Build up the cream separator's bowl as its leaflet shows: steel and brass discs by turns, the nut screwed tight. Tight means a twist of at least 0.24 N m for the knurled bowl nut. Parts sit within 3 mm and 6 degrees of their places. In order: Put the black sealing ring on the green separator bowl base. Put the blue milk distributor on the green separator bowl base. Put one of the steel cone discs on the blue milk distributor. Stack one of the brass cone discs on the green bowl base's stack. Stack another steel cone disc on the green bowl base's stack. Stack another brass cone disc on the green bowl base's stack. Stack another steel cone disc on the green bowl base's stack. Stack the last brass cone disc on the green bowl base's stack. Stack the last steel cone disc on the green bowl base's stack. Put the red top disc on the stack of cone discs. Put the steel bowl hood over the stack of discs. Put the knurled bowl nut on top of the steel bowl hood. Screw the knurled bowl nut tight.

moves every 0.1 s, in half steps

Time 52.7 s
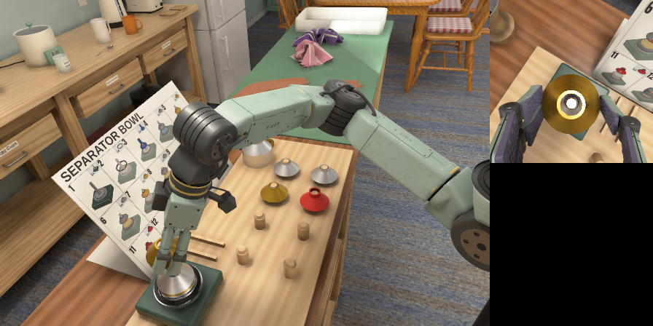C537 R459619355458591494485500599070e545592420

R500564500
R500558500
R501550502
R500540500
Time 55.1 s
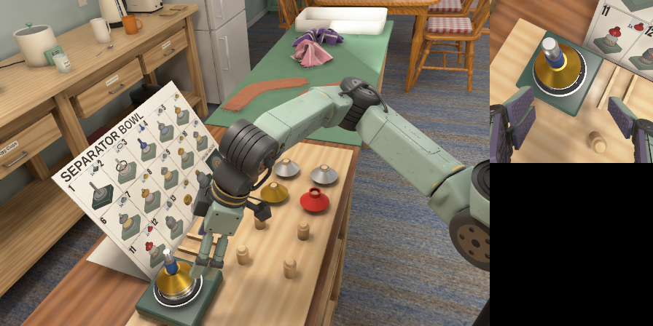C537 R475628363457590498495500600090e558596431

R566496585499528498500
R560504592501532497500
R558508597501534497500
R554510599499536498500
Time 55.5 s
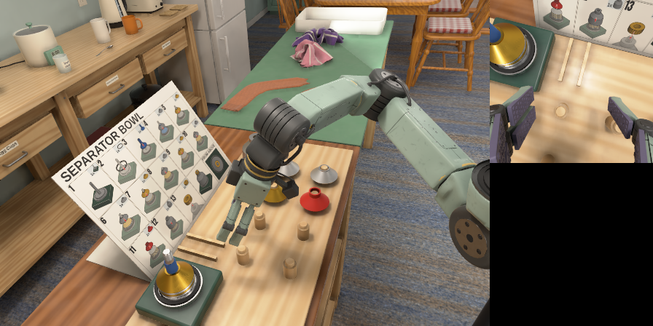C537 R488628382458590507517500599090e575597439

R554512599499538498500
R553512595501538497500
R554510599502538499500
R554510599502536499500
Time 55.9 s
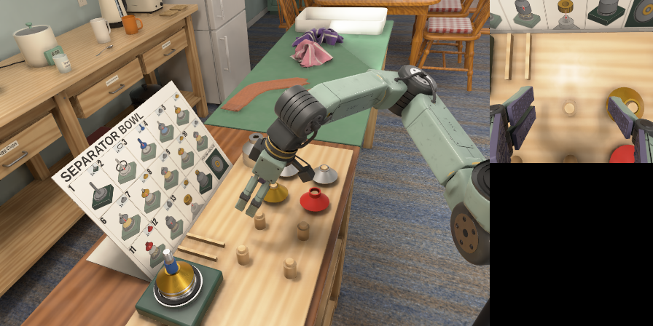C537 R499630403462591518543500590090e593598443

R553512599500538500500
R551512596499536498500e569514504
R552516598499534498500e565518501
R552520598502532499500e565520499
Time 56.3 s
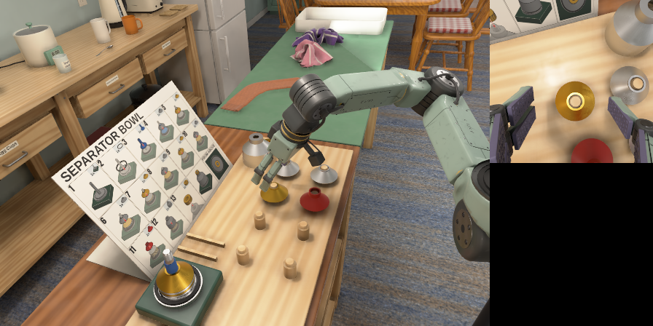C537 R510633424468591527565501576090e609602444

R549530596502530499500
R542538589502526499500
R530550572500522500500
R518560553500516500500
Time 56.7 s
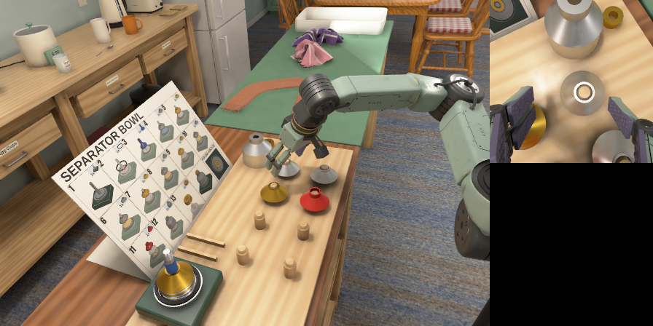C537 R519640441473591532577500563090e621607444

R505552528
R498538512502502499500
R496518502
hold
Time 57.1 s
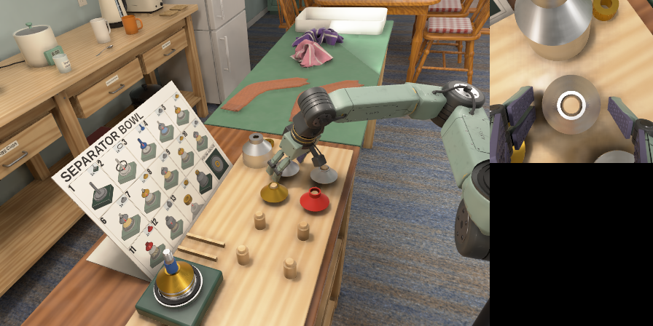C537 R520650446475591534581500559090e622611444

R500500500
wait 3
R500500500500500500473
hold
hold
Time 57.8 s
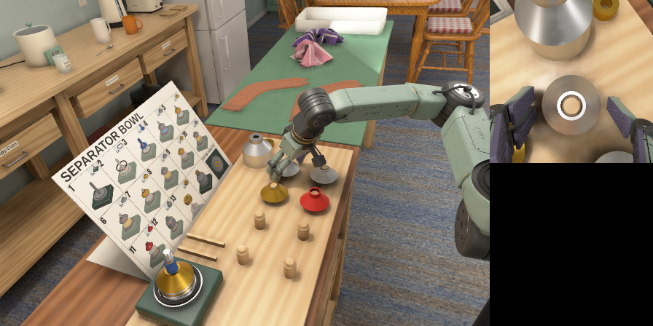C537 R520650447475591534581500559088e622611444

hold
hold
hold
hold
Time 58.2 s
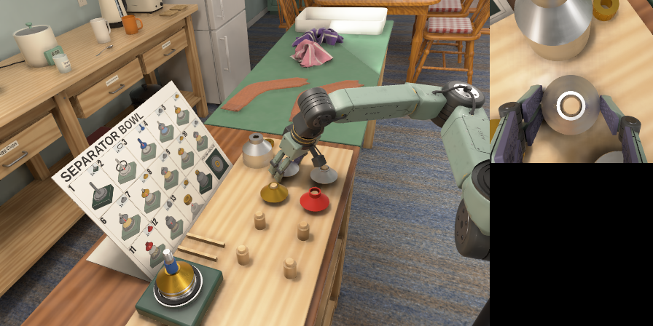C537 R520650447475591534581500559070e622611444

hold
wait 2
R499478498500498500500
R494454492500496500500
R481436469500490500500
